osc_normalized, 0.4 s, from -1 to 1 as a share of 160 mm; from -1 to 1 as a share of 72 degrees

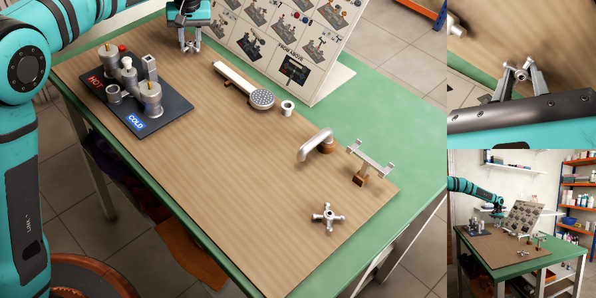R 732 323 31, -1 0 -100, -83 56 0, 31. Camera 198 -506 790, 39 49 -78, 79 -61 1

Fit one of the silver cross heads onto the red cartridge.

[-0.180, 0.024, 0.434, -0.003, 0.001, -0.022, 0.62]
